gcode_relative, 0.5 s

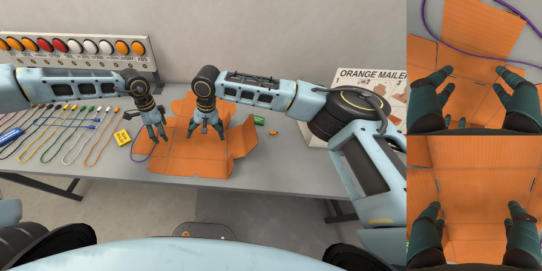R 463 17 72, 0 0 -100, 1 100 0, 112, tips 19 -66 131, 19 67 131, -19 66 131, -19 -66 131. L 474 204 56, 1 -9 -100, 96 29 -2, 73, tips 19 45 131, 19 -44 132, -19 -45 132, -19 44 132. Base. Head 4 53. Camera 129 6 502, 60 4 -80, 6 -100 0

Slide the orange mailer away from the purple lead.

T1 G91 G1 X0.0 Y0.0 Z0.0 A0.0 B0.0 C0.0 S111.4
T2 G91 G1 X-1.2 Y21.4 Z-25.0 A-0.3 B-0.9 C-10.1 S73.7
